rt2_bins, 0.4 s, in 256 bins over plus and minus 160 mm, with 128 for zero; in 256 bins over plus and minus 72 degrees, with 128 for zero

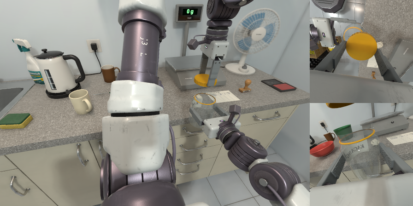R 368 485 78, 0 100 -7, 100 0 0, 93. L 371 519 198, 0 1 -100, 17 99 1, 81. Camera 74 89 433, 18 79 -58, 97 -23 0

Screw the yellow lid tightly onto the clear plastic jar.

0 128 128 128 128 128 128 41 128 112 128 128 128 145 76
